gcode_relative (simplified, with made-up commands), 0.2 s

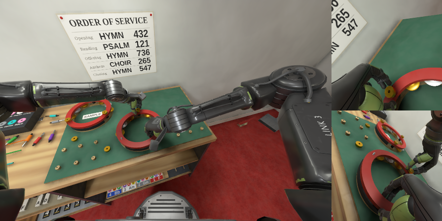R 376 53 57, 4 0 -100, 59 80 2, 21, tips 15 28 124, 23 66 125, 6 64 125, -10 43 56, -22 42 51. L 540 163 74, -1 -1 -100, -99 16 1, 33, tips 15 -23 124, 24 -71 125, 6 -72 125, -10 -40 66, -22 -39 59. Base. Head 0 46. Camera 103 1 516, 70 0 -72, 0 -100 0

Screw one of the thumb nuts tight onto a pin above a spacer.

T1 G91 G1 X0.0 Y0.0 Z0.0 A0.0 B0.0 C0.0 S6.5
T2 G91 G1 X0.2 Y0.3 Z0.4 A0.1 B-0.1 C20.7 S33.4
